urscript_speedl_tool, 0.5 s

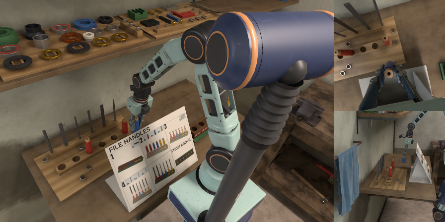R -77 769 776, -12 99 13, 72 0 69, 28. Base. Camera 942, 6 65 75, 100 -9 0

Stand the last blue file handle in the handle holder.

speedl(in_tool([-0.050, 0.227, -0.012, 0.02, -0.01, 0.02]), a=5)
rq_move(254)
set_base([0.000, 0.000, 0.000])
